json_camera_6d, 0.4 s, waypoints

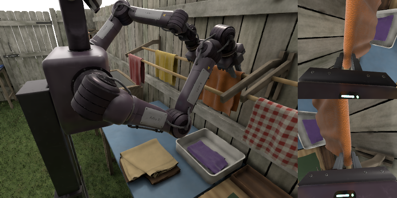R 384 -118 691, 58 54 61, 66 -75 3, 24. L 295 -189 840, 58 54 61, -66 75 -3, 24. Base. Camera 811, -1 -90 -44
{"right": {"position": [0.384, -0.118, 0.691], "rotation": [-0.475, -0.387, 0.790, 0.662, -0.749, 0.030], "gripper": 0.024}, "left": {"position": [0.295, -0.189, 0.840], "rotation": [0.475, 0.388, -0.789, -0.661, 0.750, -0.030], "gripper": 0.024}, "base": [0.000, 0.000, 0.000]}

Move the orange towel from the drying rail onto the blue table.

{"right": {"position": [0.383, -0.119, 0.689], "rotation": [-0.475, -0.388, 0.790, 0.662, -0.749, 0.031], "gripper": 0.022}, "left": {"position": [0.294, -0.191, 0.839], "rotation": [0.475, 0.388, -0.790, -0.659, 0.752, -0.027], "gripper": 0.021}, "base": [0.000, 0.000, 0.000]}
